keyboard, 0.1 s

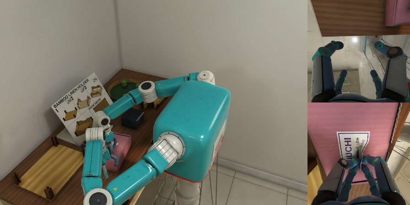R -266 1175 1139, 10 99 -4, 46 -8 -88, 12, tips 0 -7 123, 12 0 121, 0 18 123, -6 0 123. L -239 1001 849, 3 100 7, -34 -6 94, 90, tips 0 52 123, 51 0 123, 0 -52 123, -51 0 123. Base. Camera 1261, -1 60 80, 100 2 0

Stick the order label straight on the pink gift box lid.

R> z2
